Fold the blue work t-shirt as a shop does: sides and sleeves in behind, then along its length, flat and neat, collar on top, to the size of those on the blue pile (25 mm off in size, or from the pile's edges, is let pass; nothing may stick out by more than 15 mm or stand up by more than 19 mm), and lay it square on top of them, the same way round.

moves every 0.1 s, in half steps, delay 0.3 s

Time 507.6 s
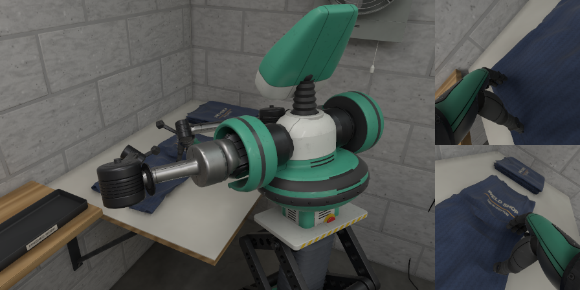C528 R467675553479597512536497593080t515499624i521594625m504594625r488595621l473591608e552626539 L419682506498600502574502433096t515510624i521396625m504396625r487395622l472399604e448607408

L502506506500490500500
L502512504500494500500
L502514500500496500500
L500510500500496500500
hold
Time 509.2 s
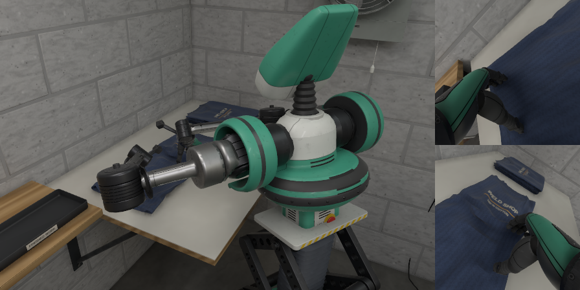C528 R468675553479597512536497593080t515499624i521594625m504594625r488595621l473591608e552626539 L419685508498600501583502444096t515511623i521396625m504396625r487395622l472399604e446613412

L498502494
L497502490m499500500
L495504488500498500500
L495504486
L495502484t499500500
L493502484
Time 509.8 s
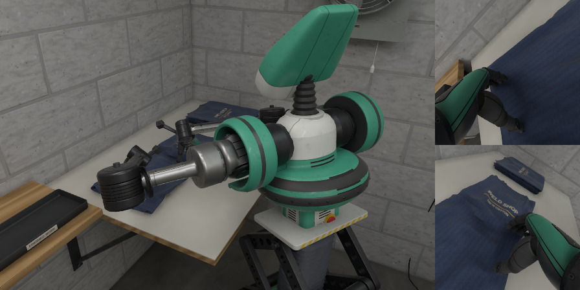C528 R468675553479597512536497593080t515499624i521594625m504594625r488595621l473591608e552626539 L419685507498600501583502444096t516510623i521396625m504395626r487395622l472399604e447612411

L493502486500498500500
L493502484m500501500
L495502484t499499500
L495502486500498500500t498499500
L493502486
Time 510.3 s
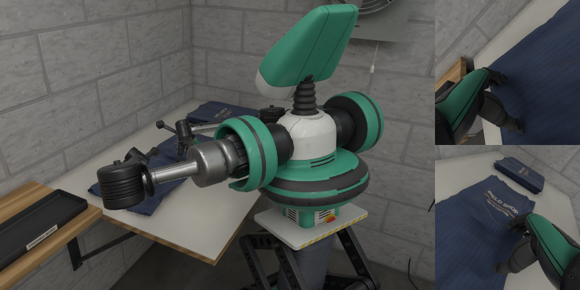C528 R468675553479597512536497593080t515499624i521594625m504594625r488595621l473591608e552626539 L418685504498600502584502445096t516511623i521396625m504395625r487395622l472398604e447609409

L493502484t498498500
L493502484498498500500t499496500
L493502484
L493502484500498500500
L493502484m499501500
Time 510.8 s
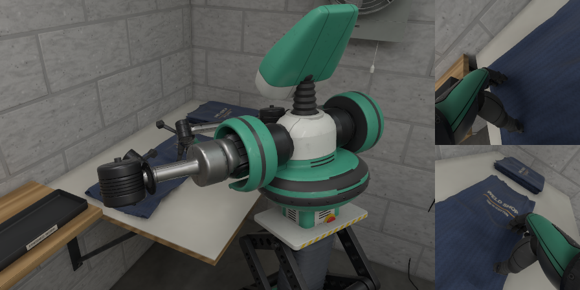C528 R468675553479597512536497593080t515499624i521594625m504594625r488595621l473591608e552626539 L416685500498600501584502446096t515510623i521396625m504395625r487395622l472398604e449606407

L495502486t500499501
L495502486
L495502490500498500500
L498502492
hold
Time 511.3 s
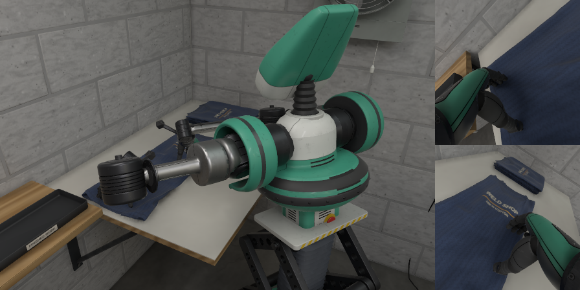C528 R468675553479597512536497593080t515499624i521594625m504594625r488595621l473591608e552626539 L415685497498600501585502447096t515507624i521396625m504396625r487395622l472398604e449604405

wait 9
Lm500501500
hold
hold
hold
Lm501500500
hold
hold
Lm499500500
hold
hold
hold
hold
hold
Lm500501501
hold
hold
hold
L498500500t499493502i500506501m500504500r500504500l500504502
L498494500t499493501m500509500r500510500
L500486500500502500500t499494500i500506500m500510499r500505500l500505502
L500478500500504500500t500498500i500504500m500504500r500505500l500502501e506496492
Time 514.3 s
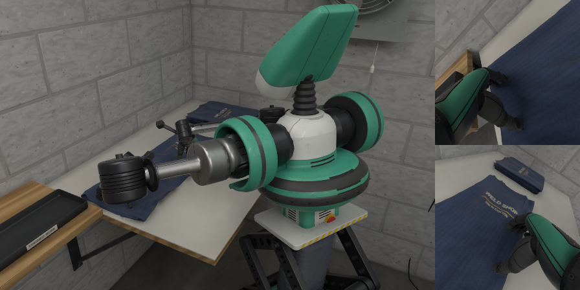C528 R468675553479597512536497593080t515499624i521594625m504594625r488595621l473591608e552626539 L415685496498600501585502448096t516506624i521396625m504396626r487395622l472398604e450603405

L500472504500506500500t500500499i500504500m500503500r500503500
L500470508500508500500t501487501i500507501m500504500r500507500l500502501
L501476510500514502500t500500499i500501500m500502500r500501500l500499500
L503482512502524502500t500492500i500504500m500503500r500504500l500503501
L503484520502530500500t500507499i500498499m500499500r500498500l500498499
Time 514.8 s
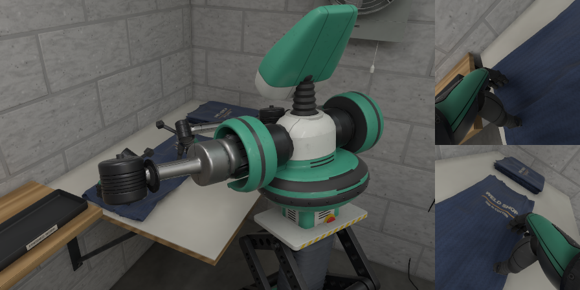C528 R467675553480597512536497593080t515499624i521594625m504594625r488595621l473591608e552626539 L415681496499600501584502446081t515501625i521405626m504404625r488404622l473405607e451602403

L504484526502532500500
L504488534502534500500
L504488540502536500500
L507490544502538500500l499497499
L507492546502538500500
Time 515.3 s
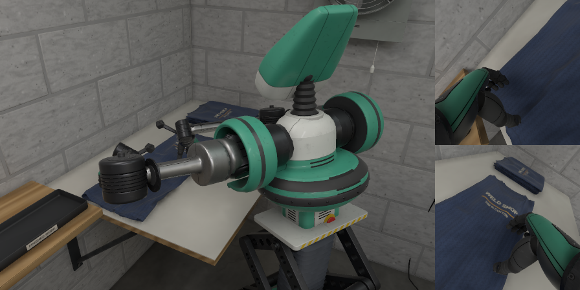C528 R468675553479597512536497593080t515499624i521594625m504594625r488595621l473591608e552626539 L415676500499600502570503428076t515498625i521407625m504407625r488407622l473408608e451601403

L507494548500536500500
L505494550500536500500
L505496550502536500500
L507498550502536500500
L507500550500536500500
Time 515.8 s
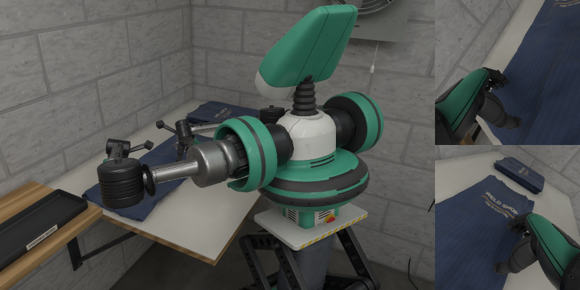C528 R468675553479597512536497593080t515499624i521594625m504594625r488595621l473591608e552626539 L417674512500600503541503409079t515500624i521406625m504407625r488406622l472405607e448608409

L505498550500538500500
L505500552500538500500
L505500554502536500500e492534567
L505500556500536498500e495528574
L505500556500536498500
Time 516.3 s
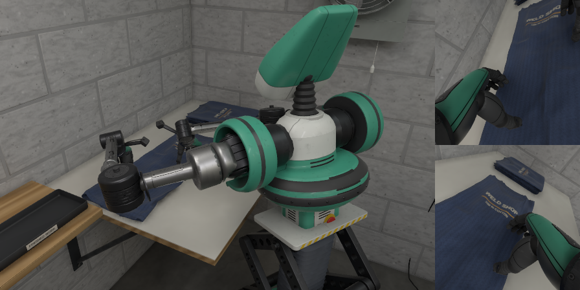C528 R467675553479597512536497593080t515499624i521594625m504594625r488595621l473591608e552626539 L419673527503600503504503400079t515500624i521406625m504407625r488406622l472405607e443622425

L509502556500536500500
L509500556500536500500
L513500553500532500500
L515500553500526500500
L517500551500518500500
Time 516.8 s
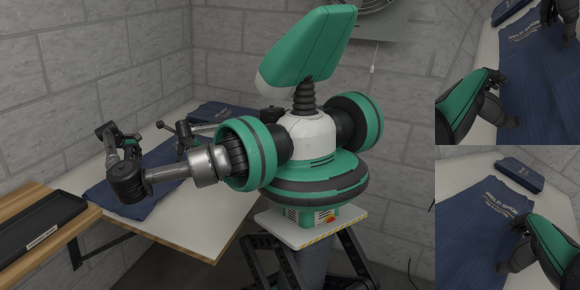C528 R467675553480597512536497593080t515499624i521594625m504594625r488595621l473591608e552626539 L420674541505600502473503404079t515500624i521406625m504407625r488406622l472405607e443628442

L519500551500510500500
L519500549500506502500
L519502545500506502500
L519500543500506500500
L519500541500506500500
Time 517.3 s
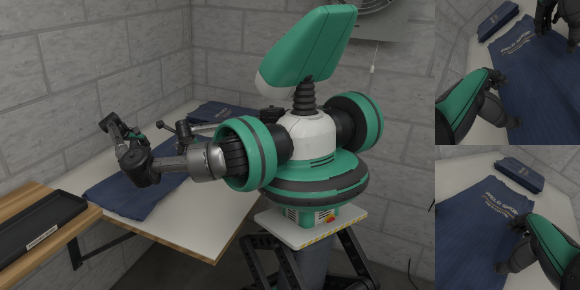C528 R467675553479597512536497593080t515499624i521594625m504594625r488595621l473591608e552626539 L424674555507600500453504412079t515500624i521406625m504407625r488406622l472405607e447629462

L518500537
L518500531502504502500
L514500525
L511500519500502500500
L507500514500502500500
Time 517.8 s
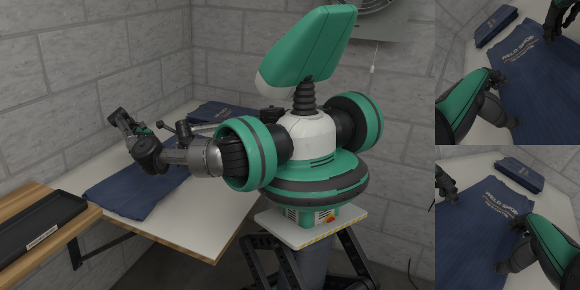C528 R467675553480597512536497593080t515499624i521594625m504594625r488595621l473591608e552626539 L429675567507600500449503414079t515500624i521406625m504407625r488406622l472405607e452627476

L504500508
L502500502
hold
hold
hold
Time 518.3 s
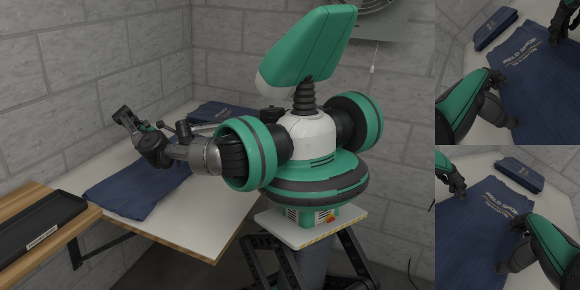C528 R468675553479597512536497593080t515499624i521594625m504594625r488595621l473591608e552626539 L432675571507600500446504416079t515500624i521406625m504407625r488406622l472405607e455626481

B500501500
B496506500
B491514499
B488519499
B489518499
B494510500
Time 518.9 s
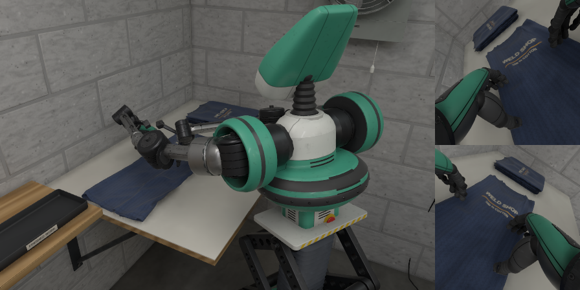C528 R467675553479597511536497593080t515499624i521594625m504594625r488595621l473591608e551626538 L432675571506600500447503416079t515500624i521406625m504407625r488406622l472405607e454626480

hold
hold
hold
hold
hold
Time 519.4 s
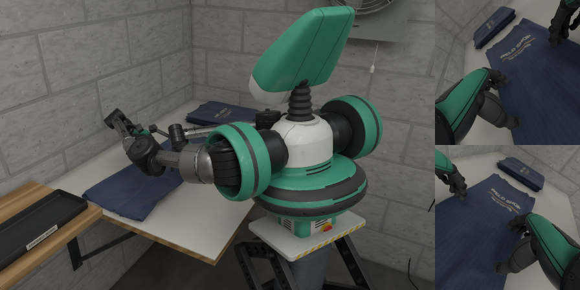C528 R463674545480597512537496593080t515499624i521594625m504594625r488595621l473591608e548626531 L427675563507600501447504416079t515500624i521406625m504407625r488406622l472405607e451626473

hold
hold
R502504502 L502504502
R500506500e500496500 L500506500
R500512498e500496500 L500512498
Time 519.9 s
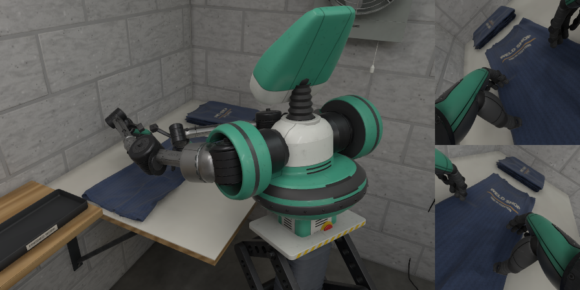C528 R463675545480597512537497593080t515499624i521594625m504594625r488595621l473591608e548626531 L428675563507600501446504416079t515500624i521406625m504407625r488406622l472405607e451626473

R500516498 L502516500
R500520500 L502518500
R500518500 L500518502
R502518500 L500518500
R502520498 L502518500
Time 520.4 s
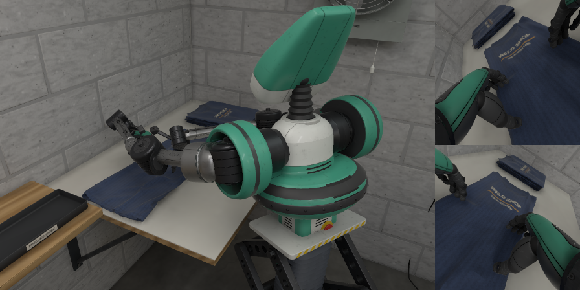C528 R463677545480597512537497593080t515499624i521594625m504594625r488595621l473591608e548626531 L428678564507600500446504416079t515500624i521406625m504407625r488406622l472405607e451627474

R500520500 L502518500
R500518500 L502518500
R502514500 L500514500
R502508498 L500508500
R500504500 L500502500
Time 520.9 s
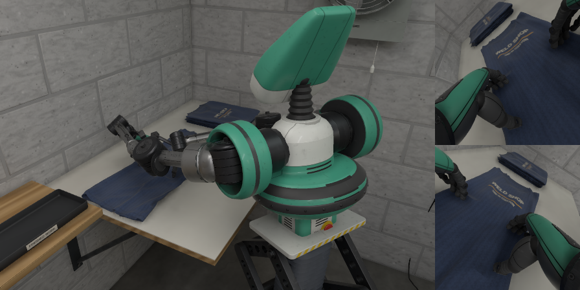C528 R463683545479597512537497593080t515499624i521594625m504594625r488595621l473591608e548629530 L428683564507600500446504416079t515500624i521406625m504407625r488406622l472405607e453629475

L500502500
Rt500501501 Lt499499500
hold
hold
R500502500
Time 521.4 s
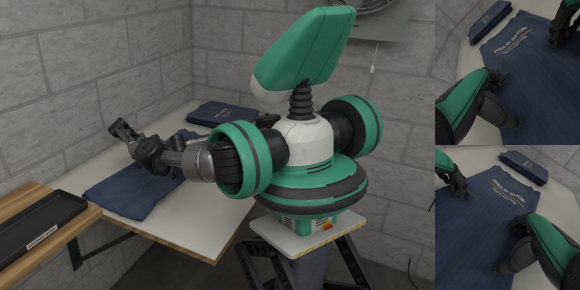C528 R464685545480597512537497593080t515499624i521594625m504594625r488595621l473591608e548630529 L428685564507600500446504416079t515501624i521406625m504407625r488406622l472405607e454629476

Rt500502500i500499500m500499500r500495500l499500500 L500502500
R500504500t500507501i500496501m500498500r500494500l499499500
Rt500513501i500493501m500496500
hold
Rt500509500 L500502500500500500500
Rt499504500r500498500l499502499
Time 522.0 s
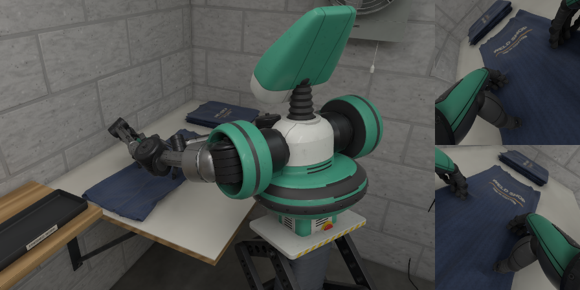C528 R464685545479597511537497593078t515500625i521593626m504594625r488591621l473589609e548630529 L429685564506600500446504416079t515501624i521406625m504407625r488406622l472405607e454629476

Rt499500499i500501499r500497500
Rt499499499m500498500l499501499 Lt500499501
Rt499498499r500497500l499501499
Rt499500500i500499500m500497500r500496500l499500499 L498502502500500500500
Rm500497500r500495500l499500499 L498504500
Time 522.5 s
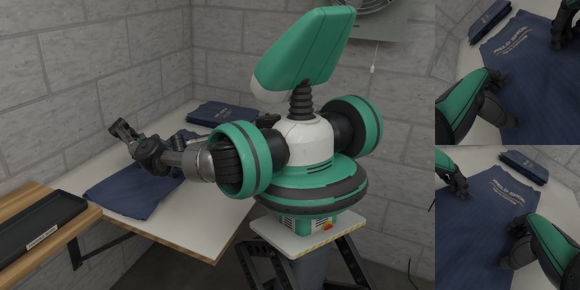C528 R464685545479597511537497593066t516509625i521587626m504591625r488588621l473586610e548630529 L429685564506600500446503416079t515500624i521406625m504407625r488406622l472405607e454629476

Rt499500500l499501498 L500504500
hold
Lt499499499
Rl500501499
Lt499501499i500501500m500501500
